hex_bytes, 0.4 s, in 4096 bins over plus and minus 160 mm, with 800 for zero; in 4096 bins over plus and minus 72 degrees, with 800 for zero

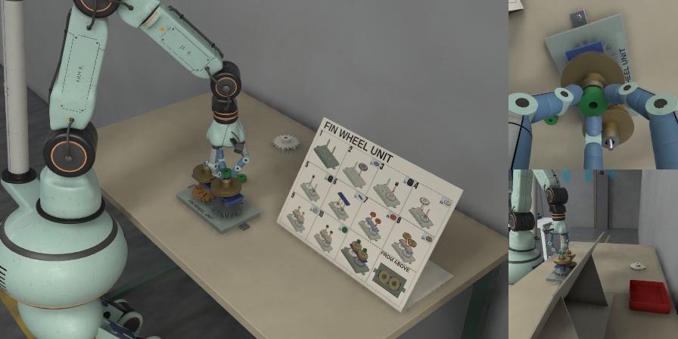R -65 895 1408, -1 100 0, -99 -1 13, 24, tips 0 -20 146, 17 10 146, -17 10 146. Base. Camera 1883, 0 54 84, 100 -1 0

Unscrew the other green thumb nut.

8008008008007FF82BED980079183487984F84276C84A84D800800800
